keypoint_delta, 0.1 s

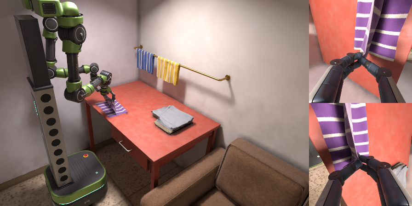R -325 839 1593, 38 87 31, 75 -48 45, 0, tips 0 -5 146, 12 4 147, -12 4 147. L -437 830 1753, 42 84 34, -68 54 -49, 0, tips 0 4 146, 12 -5 147, -12 -4 146. Base. Camera 1747, 2 47 88, 100 -4 0

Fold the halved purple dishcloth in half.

R522487512511493508509491508t500526484i500480489m500479489 L522493512507495506506494505t500475484i500520489m500519490 B500500500
